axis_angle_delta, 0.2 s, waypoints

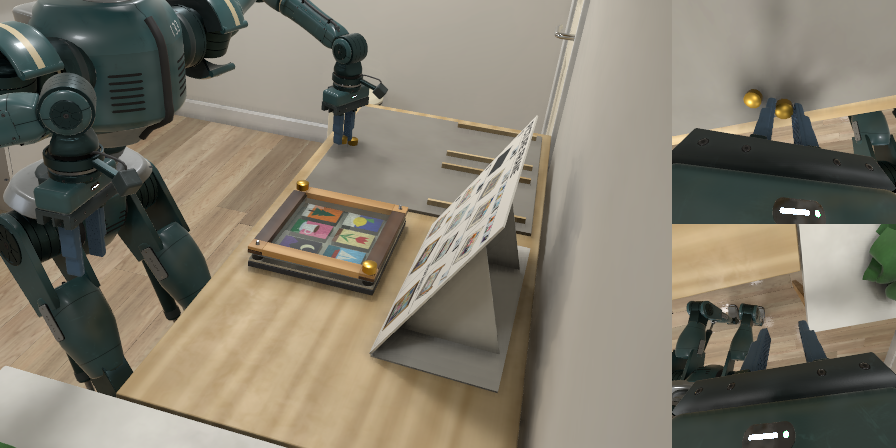R 330 -335 973, 1 -1 -100, 29 -96 1, 40. L 225 490 840, 0 1 -100, -18 -98 -1, 24. Base. Camera 994 -841 1504, -43 75 -51, 84 53 7

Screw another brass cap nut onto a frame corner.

right position: 0.0 0.0 0.0
left position: 0.1 -0.3 4.6; rotation: -0.78 0.60 -0.18 0.1; gripper: 0.0
base: 0.0 0.0 0.0
